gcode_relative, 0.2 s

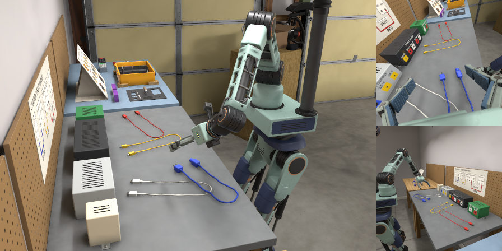R 450 205 1009, 27 -74 -61, -94 -35 1, 138. Base. Camera 765 1316 1590, -25 -88 -40, -96 27 0

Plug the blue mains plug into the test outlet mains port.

G91 G1 X0.5 Y-0.5 Z-4.5 A0.2 B0.0 C0.0 S138.0
